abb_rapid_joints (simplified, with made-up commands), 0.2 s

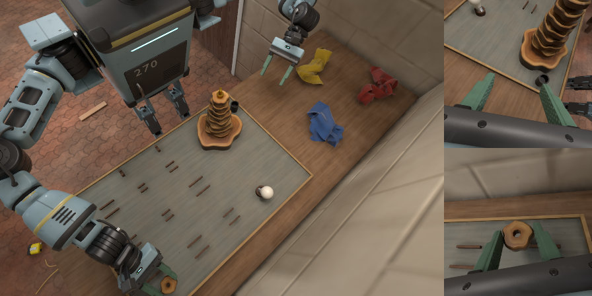R joints 114 52 -121 73 -98 15 23, 707 -402 87, 78 16 -60, 21 -98 0, 47. L joints 129 83 -107 117 -54 60 -48, 417 291 204, 19 -68 -71, -96 -27 0, 70. Torso joints 475. Base. Camera 706 -228 794, -29 29 -91, 64 76 4
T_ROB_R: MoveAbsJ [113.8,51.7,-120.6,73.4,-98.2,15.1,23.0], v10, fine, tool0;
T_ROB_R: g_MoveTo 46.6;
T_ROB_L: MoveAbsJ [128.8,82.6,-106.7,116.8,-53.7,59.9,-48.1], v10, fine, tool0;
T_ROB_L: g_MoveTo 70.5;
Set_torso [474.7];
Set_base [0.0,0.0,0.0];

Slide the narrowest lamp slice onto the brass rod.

T_ROB_R: MoveAbsJ [117.6,55.5,-119.7,83.9,-98.4,17.8,20.0], v300, fine, tool0;
T_ROB_R: g_MoveTo 36.7;
T_ROB_L: MoveAbsJ [128.8,82.7,-106.7,116.9,-53.8,60.0,-48.0], v10, fine, tool0;
Set_base [-0.1,0.1,0.0];
